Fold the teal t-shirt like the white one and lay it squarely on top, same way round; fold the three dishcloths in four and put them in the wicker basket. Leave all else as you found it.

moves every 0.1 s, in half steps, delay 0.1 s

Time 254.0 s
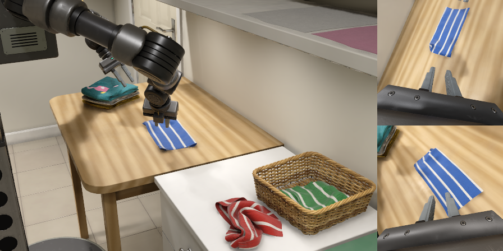C524 R473651600498580560598513485026e480566503 L437635666555579474421540453026e368569740

R493498546488532510500 L490464526487504502500
R493498548486532509500 L490464523486504501500
R493500548486532509500 L490466523486506501500
R493500548486532509500 L489468520487506502500
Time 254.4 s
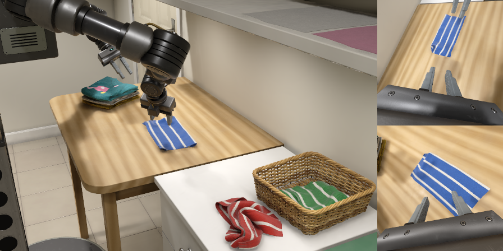C524 R472651609504585552591518464056e484567516 L435628671554577466420535452026e360562744

R492500550486534509500 L492468520489504500500
R493502554485534508500 L493470516492502500500
R492506553485534505500 L492474514496500499500
R493508554483534503500 L493472513
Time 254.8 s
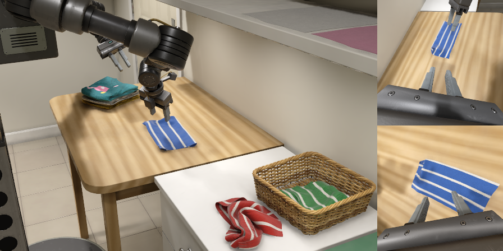C524 R470651619510590542580519442056e486567534 L434621675552574459418531452026e353557747

R491510554483534501500 L495474514499498499500
R491512557483534501500 L493474513
R491516557485534502500 L492476512500500497500
R492518558485534502500 L495476512500500497500
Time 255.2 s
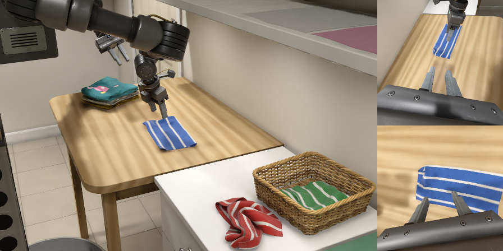C524 R469654630516594529564512424056e484568557 L432616677553574458419531451026e350554748

R491522557483532501500 L496476510500498497500
R489522556485530502500 L496478507499498499500
R491520551486528501500 L497482506
R492516541489524500500 L497486503499500499500
